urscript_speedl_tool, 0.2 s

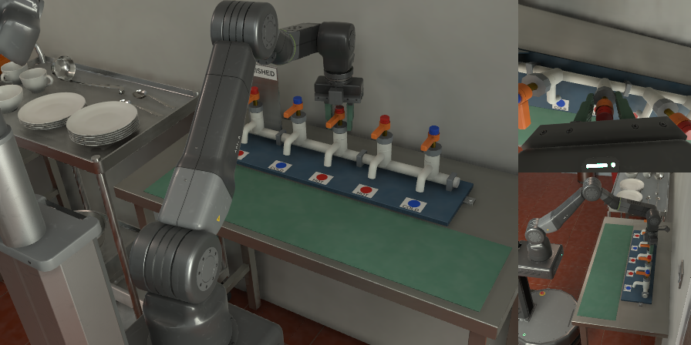R 129 784 1381, 0 100 0, 96 0 -30, 38. Base. Camera 894, -5 55 83, 100 9 0

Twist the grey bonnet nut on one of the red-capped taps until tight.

speedl(in_tool([0.000, 0.000, 0.000, 0.00, 0.00, 0.93]), a=5)
rq_move(134)
set_base([0.000, 0.000, 0.00])
